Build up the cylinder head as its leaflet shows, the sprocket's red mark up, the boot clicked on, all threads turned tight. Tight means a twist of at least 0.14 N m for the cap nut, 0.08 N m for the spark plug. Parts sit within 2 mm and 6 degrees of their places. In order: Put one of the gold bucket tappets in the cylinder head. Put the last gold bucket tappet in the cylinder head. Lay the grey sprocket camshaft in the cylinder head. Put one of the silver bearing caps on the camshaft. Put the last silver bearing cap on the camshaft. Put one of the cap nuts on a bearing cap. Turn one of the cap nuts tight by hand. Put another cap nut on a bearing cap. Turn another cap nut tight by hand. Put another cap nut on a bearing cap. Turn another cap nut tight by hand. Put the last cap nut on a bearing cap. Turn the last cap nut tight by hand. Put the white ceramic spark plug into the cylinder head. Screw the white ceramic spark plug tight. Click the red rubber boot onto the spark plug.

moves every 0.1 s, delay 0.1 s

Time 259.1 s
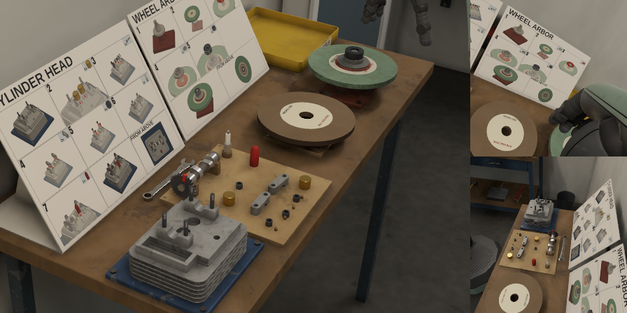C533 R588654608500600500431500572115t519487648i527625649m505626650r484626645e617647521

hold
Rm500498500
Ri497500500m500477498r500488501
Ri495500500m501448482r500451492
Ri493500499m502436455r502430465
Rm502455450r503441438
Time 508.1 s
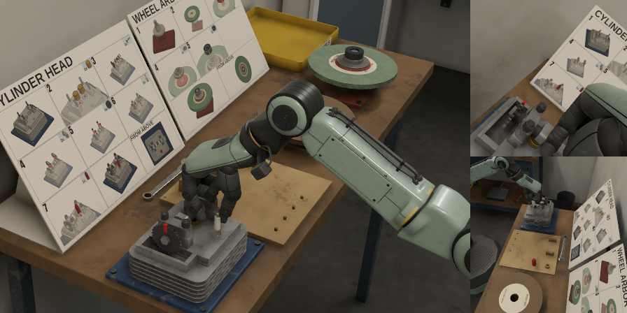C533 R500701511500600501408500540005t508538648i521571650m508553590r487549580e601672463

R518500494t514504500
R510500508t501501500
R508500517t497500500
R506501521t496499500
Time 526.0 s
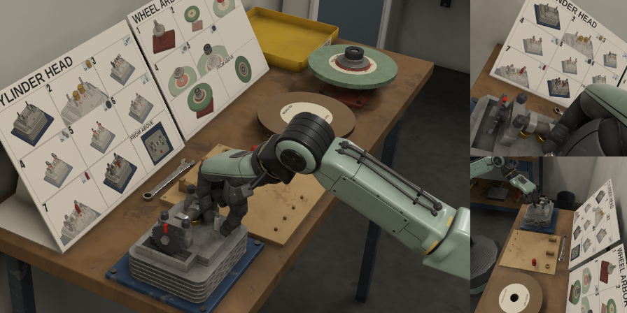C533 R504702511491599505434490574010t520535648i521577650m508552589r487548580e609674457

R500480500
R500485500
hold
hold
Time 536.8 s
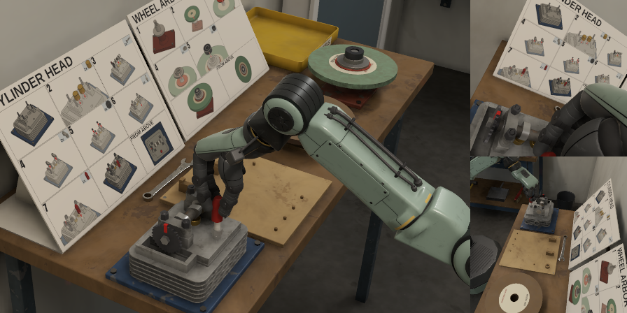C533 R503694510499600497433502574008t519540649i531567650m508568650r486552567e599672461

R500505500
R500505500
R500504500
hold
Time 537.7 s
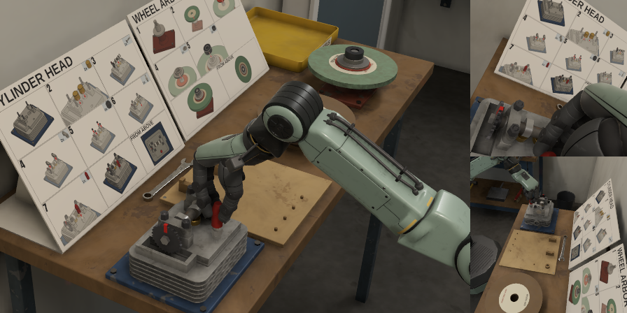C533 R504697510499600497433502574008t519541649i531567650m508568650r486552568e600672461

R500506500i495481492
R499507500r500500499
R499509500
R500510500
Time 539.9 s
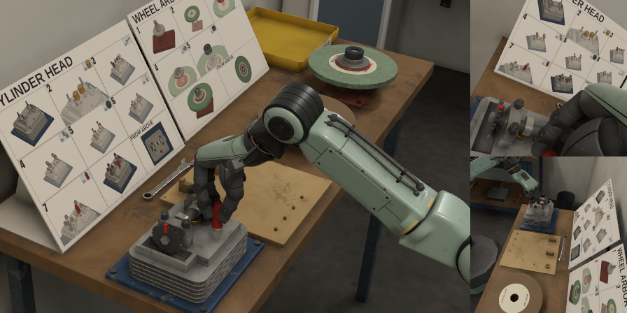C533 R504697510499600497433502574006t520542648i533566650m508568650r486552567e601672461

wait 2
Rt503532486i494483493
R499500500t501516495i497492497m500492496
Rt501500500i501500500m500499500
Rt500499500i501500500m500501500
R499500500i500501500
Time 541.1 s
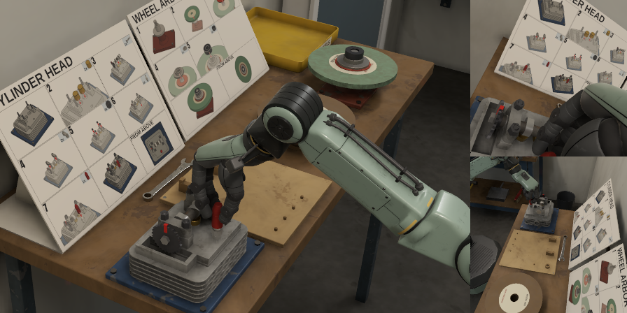C533 R504697510499600497433502574016t520537648i533571649m508573650r487551568e600672461

Rt499489500i498512500m500511500r500499506
Rt500494501i498507501r500499506
Rr500499506
hold
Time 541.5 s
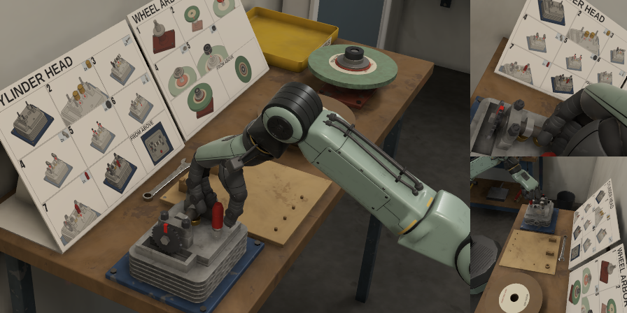C533 R504697510499600497433502574041t519526649i531585650m508586650r487549577e600672461

Rt500501500
hold
hold
R500499500
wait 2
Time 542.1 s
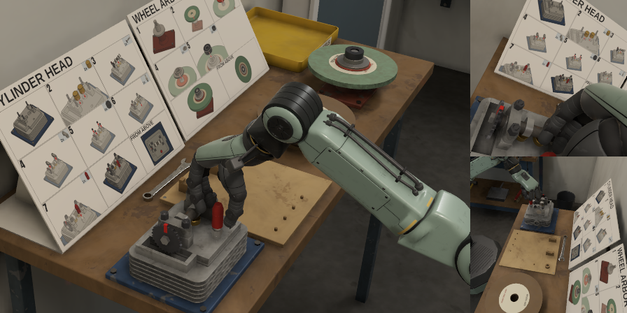C533 R504697510499600497433502574041t520527649i531586650m508586650r487549579e600672461

R500499500
R499492500
R499483500
R500474501
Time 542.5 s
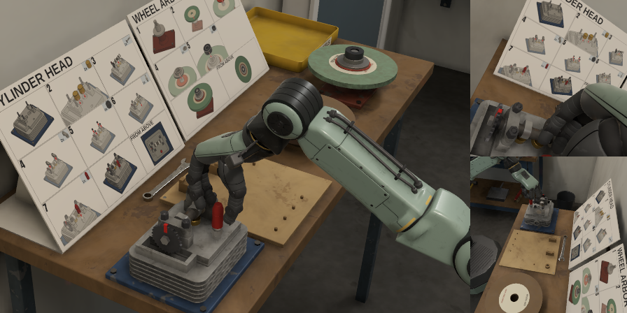C533 R503695510499600497433502574041t520527649i531586650m508586650r487549579e600672461

R501469502
R503470506
R505473509
R505478512
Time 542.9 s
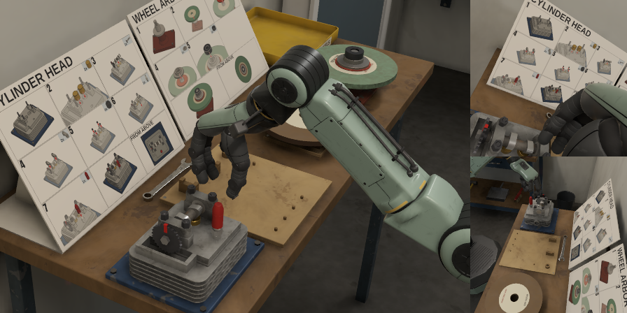C533 R504682512499600497433502574041t520527649i531586650m508586650r487549579e595671463

R505484512
R505489510
R504492507
R502496504
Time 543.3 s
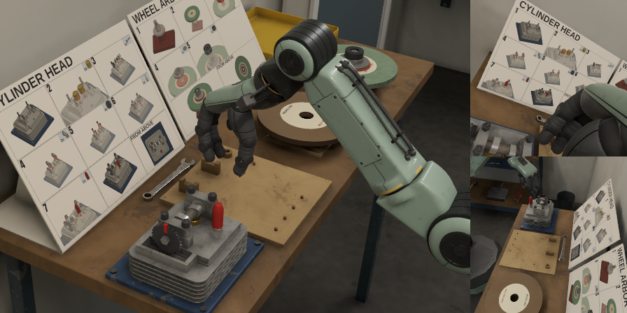C533 R507675517499600497433502574041t520527649i531586650m508586650r487549579e592669467

hold
hold
hold
hold
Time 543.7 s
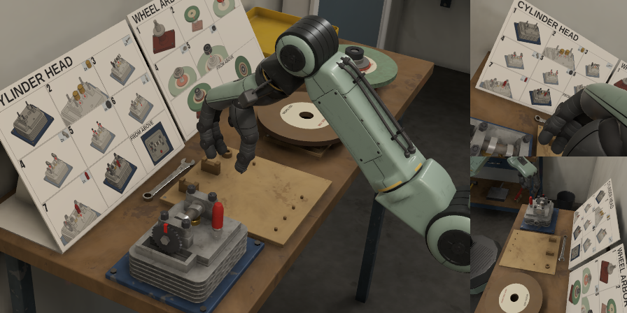C533 R507675517499600497433502574041t520527649i531586650m508586650r487549579e591669468

hold
hold
hold
hold
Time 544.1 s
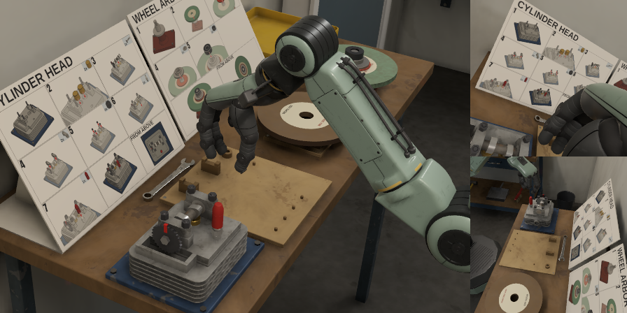C533 R507675517499600497433502574041t520527649i531586650m508586650r487549579e591669468

done
